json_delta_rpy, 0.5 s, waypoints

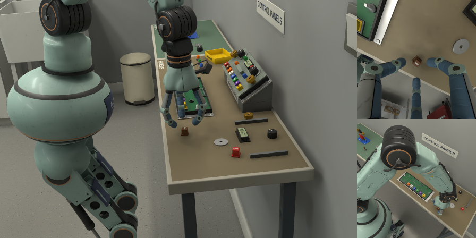R 294 -330 47, 0 0 -100, 5 -100 0, 47, tips 0 -32 147, 27 16 147, -27 16 146. Base. Camera 231 -1361 542, 4 90 -43, 99 -8 -7

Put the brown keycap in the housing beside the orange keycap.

{"arm": {"position": {"x": 0.2, "y": -1.3, "z": -21.2}, "rotation": {"roll": 0.0, "pitch": 0.0, "yaw": -1.3}, "grip": 0.12, "thumb": {"thumb_x": 0.0, "thumb_y": 17.3, "thumb_z": 0.1}, "index": {"index_x": -14.8, "index_y": -8.2, "index_z": 0.2}, "middle": {"middle_x": 13.7, "middle_y": -8.2, "middle_z": 0.2}}}
